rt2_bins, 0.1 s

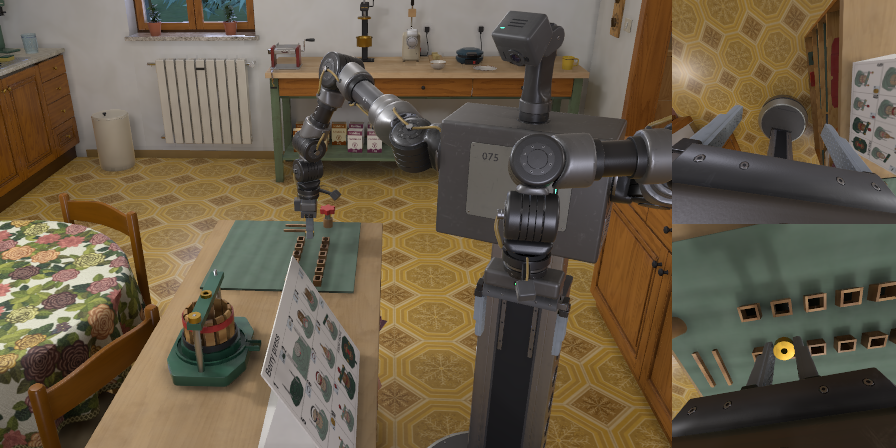R -117 -667 74, 0 -1 -100, 88 47 0, 26. L 537 108 339, 0 1 -100, 0 -100 -1, 110. Base. Camera 1411 263 932, -79 -44 -42, -47 88 -2

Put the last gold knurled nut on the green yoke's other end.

0 145 129 135 129 128 142 255 128 128 128 128 128 128 0 128 128 128
